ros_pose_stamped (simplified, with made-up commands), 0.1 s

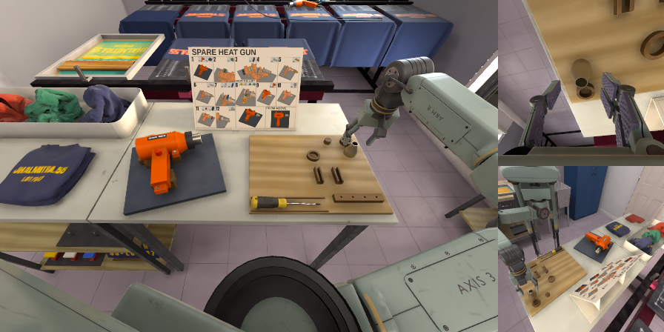R 815 -152 86, 22 2 -98, -12 99 0, 63. Base. Head 20 50. Camera 228 26 531, 60 22 -77, 34 -94 0
pose: {position: {x: 0.8152, y: -0.1517, z: 0.0861}, orientation: {x: -0.058, y: 0.992, z: 0.004, w: 0.109}}
gripper: {position: 0.0633}
base: {forward: 0.0000, left: 0.0000, turn_left: 0.000}
head: {pan: 0.348, tilt: 0.873}

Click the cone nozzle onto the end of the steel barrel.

pose: {position: {x: 0.8152, y: -0.1516, z: 0.0836}, orientation: {x: -0.057, y: 0.992, z: 0.005, w: 0.109}}
base: {forward: -0.0001, left: 0.0001, turn_left: 0.001}
